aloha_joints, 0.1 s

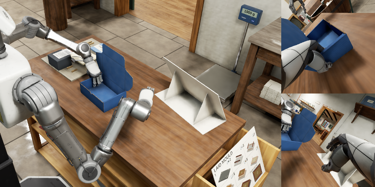R joints 5 27 22 129 63 -73 -19, 569 -363 190, 47 29 -84, 71 44 55, 64, tips 12 11 134, 25 91 136, 6 91 136, -12 91 131. L joints 68 47 -94 75 -48 41 95, 614 106 20, 7 -1 -100, 13 99 0, 3, tips 17 -42 132, 27 -62 135, 6 -61 134, -11 -61 130. Torso joints 795. Base. Camera -336 -1125 1189, 59 52 -63, 69 -73 5
[1.191, 0.827, -1.640, 1.315, -0.838, 0.720, 1.653, 0.03, 0.017, -0.042, 0.132, 0.027, -0.062, 0.135, 0.006, -0.061, 0.134, -0.011, -0.061, 0.130, 0.095, 0.471, 0.386, 2.246, 1.107, -1.269, -0.332, 0.62, 0.012, 0.011, 0.134, 0.025, 0.091, 0.136, 0.006, 0.091, 0.136, -0.012, 0.091, 0.131, 0.795, 0.000, 0.000, 0.000]

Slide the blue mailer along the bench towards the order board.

[1.191, 0.827, -1.642, 1.316, -0.841, 0.718, 1.654, 0.00, 0.015, -0.051, 0.129, 0.025, -0.057, 0.133, 0.006, -0.059, 0.133, -0.011, -0.060, 0.130, 0.094, 0.471, 0.387, 2.247, 1.107, -1.269, -0.332, 0.62, 0.012, 0.011, 0.134, 0.025, 0.090, 0.135, 0.006, 0.091, 0.136, -0.012, 0.091, 0.131, 0.795, 0.000, 0.000, 0.000]
